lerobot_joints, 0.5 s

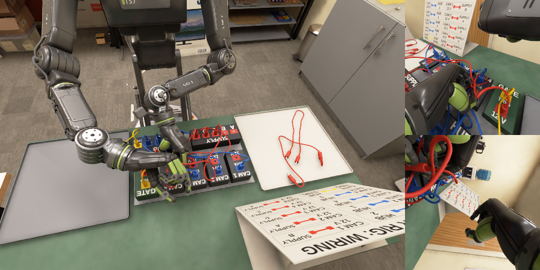R joints 58 11 -52 47 118 -38 -139, 703 20 174, 81 39 -44, -32 92 22, 13, tips 15 27 124, 15 67 125, 6 43 74, -10 41 66, -22 39 59. L joints 41 7 -64 82 -11 -82 127, 583 3 62, 50 -34 -80, -61 -79 -4, 2, tips 18 -34 107, 19 -57 108, 7 -45 63, -10 -43 56, -22 -42 51. Torso joints 430. Base. Camera 848 23 625, -54 16 -82, 21 98 5
{"right_j1.pos": 58.3, "right_j2.pos": 11.0, "right_j3.pos": -51.8, "right_j4.pos": 46.8, "right_j5.pos": 118.2, "right_j6.pos": -38.0, "right_j7.pos": -139.2, "right_grip.pos": 14, "right_thumb_x.pos": 14.6, "right_thumb_y.pos": 26.9, "right_thumb_z.pos": 124.1, "right_index_x.pos": 15.0, "right_index_y.pos": 67.0, "right_index_z.pos": 125.3, "right_middle_x.pos": 6.0, "right_middle_y.pos": 43.2, "right_middle_z.pos": 74.4, "right_ring_x.pos": -9.8, "right_ring_y.pos": 40.5, "right_ring_z.pos": 65.6, "right_little_x.pos": -21.6, "right_little_y.pos": 38.7, "right_little_z.pos": 59.3, "left_j1.pos": 41.4, "left_j2.pos": 7.4, "left_j3.pos": -64.5, "left_j4.pos": 81.6, "left_j5.pos": -11.0, "left_j6.pos": -81.8, "left_j7.pos": 126.7, "left_grip.pos": 2, "left_thumb_x.pos": 18.1, "left_thumb_y.pos": -33.6, "left_thumb_z.pos": 106.5, "left_index_x.pos": 19.1, "left_index_y.pos": -56.7, "left_index_z.pos": 108.1, "left_middle_x.pos": 6.8, "left_middle_y.pos": -44.7, "left_middle_z.pos": 63.0, "left_ring_x.pos": -9.7, "left_ring_y.pos": -42.9, "left_ring_z.pos": 56.0, "left_little_x.pos": -21.7, "left_little_y.pos": -41.7, "left_little_z.pos": 50.9, "t1.pos": 429.8, "forward.pos": 0.0, "left.pos": 0.0, "turn_left.pos": 0.0}

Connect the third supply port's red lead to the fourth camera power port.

{"right_j1.pos": 58.4, "right_j2.pos": 10.9, "right_j3.pos": -51.7, "right_j4.pos": 46.5, "right_j5.pos": 118.3, "right_j6.pos": -38.1, "right_j7.pos": -139.4, "right_grip.pos": 14, "right_thumb_x.pos": 14.8, "right_thumb_y.pos": 27.1, "right_thumb_z.pos": 124.1, "right_index_x.pos": 14.7, "right_index_y.pos": 66.7, "right_index_z.pos": 125.2, "right_middle_x.pos": 6.0, "right_middle_y.pos": 43.2, "right_middle_z.pos": 74.6, "right_ring_x.pos": -9.9, "right_ring_y.pos": 40.5, "right_ring_z.pos": 65.5, "right_little_x.pos": -21.4, "right_little_y.pos": 38.7, "right_little_z.pos": 59.3, "left_j1.pos": 41.2, "left_j2.pos": 7.2, "left_j3.pos": -64.6, "left_j4.pos": 80.6, "left_j5.pos": -11.2, "left_j6.pos": -81.0, "left_j7.pos": 126.9, "left_grip.pos": 0, "left_thumb_x.pos": 19.2, "left_thumb_y.pos": -50.6, "left_thumb_z.pos": 97.5, "left_index_x.pos": 21.6, "left_index_y.pos": -42.2, "left_index_z.pos": 99.1, "left_middle_x.pos": 6.8, "left_middle_y.pos": -44.7, "left_middle_z.pos": 62.9, "left_ring_x.pos": -9.9, "left_ring_y.pos": -43.1, "left_ring_z.pos": 56.8, "left_little_x.pos": -21.3, "left_little_y.pos": -41.7, "left_little_z.pos": 51.5, "t1.pos": 429.7, "forward.pos": 0.2, "left.pos": -0.1, "turn_left.pos": 0.0}
